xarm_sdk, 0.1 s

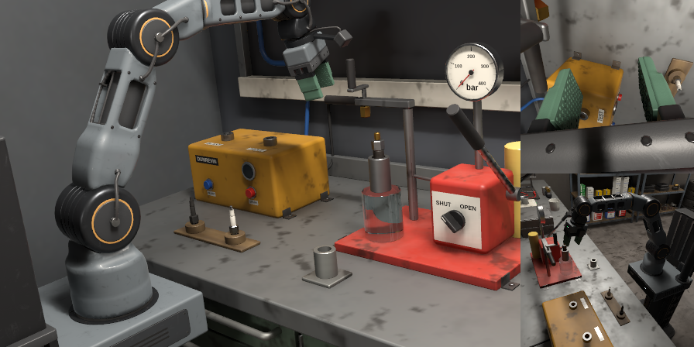R 587 -61 328, 26 -10 -96, -93 -29 -22, 56. Camera -505 -1030 561, 65 71 -27, 71 -70 -11
arm.set_servo_cartesian([586.9, -60.5, 327.7, -167.0, -9.6, -74.6])
arm.set_gripper_position(509)

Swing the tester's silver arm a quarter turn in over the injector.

arm.set_servo_cartesian([615.6, -33.9, 326.4, -163.4, -10.0, -83.7])
